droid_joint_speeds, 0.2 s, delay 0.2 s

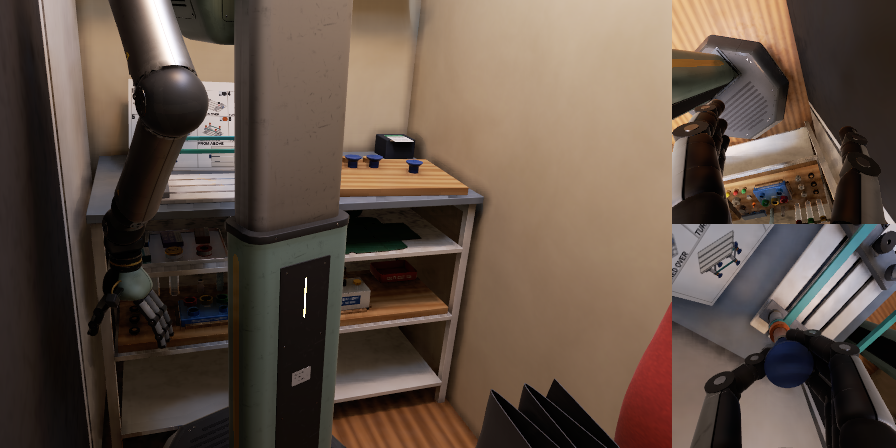R joints 90 -9 -125 40 -73 30 -62, 615 -31 1015, -12 -6 -99, -91 -40 14, 23, tips 0 -19 144, 23 11 144, 0 22 147, -23 12 145. L joints -48 1 0 95 0 -47 -131, 75 252 670, 0 2 -100, 66 75 1, 126, tips 0 76 145, 23 -74 147, 0 -74 147, -23 -74 147. Torso joints 911. Base. Camera -929 575 1301, 71 -61 -35, -63 -78 6

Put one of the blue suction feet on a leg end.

[-0.05, -0.03, -0.04, -0.07, 0.03, 0.02, -0.02, 0.93, 0.000, 0.000, 0.000, 0.000, 0.000, 0.000, 0.000, 0.000, 0.000, 0.000, 0.000, 0.000, 0.00, 0.00, 0.00, 0.00, 0.00, 0.00, 0.00, 0.00, 0.000, 0.000, 0.000, 0.000, 0.000, 0.000, 0.000, 0.000, 0.000, 0.000, 0.000, 0.000, 0.000, 0.000, 0.000, 0.00]
